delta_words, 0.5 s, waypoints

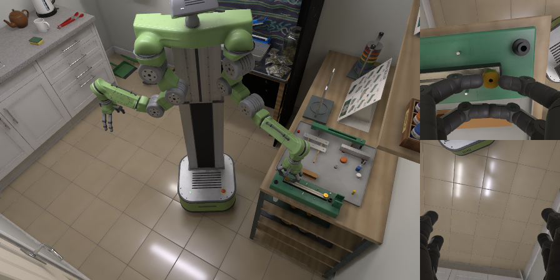R -609 1198 1105, 0 100 0, -29 0 -96, 126, tips 18 -74 147, 18 74 147, -18 74 147, -18 -74 147. L 364 1262 737, 0 100 0, -80 0 60, 16, tips 18 16 131, 18 -15 131, -18 -7 126, -18 5 126. Base. Camera 1341, -3 79 62, 100 4 0

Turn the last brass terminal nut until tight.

R right 0 tipaway 0r500500500 L right 7 down 1 near 19 cw 69 close 14t500497498i500505497m500495502r500506503 B500500500
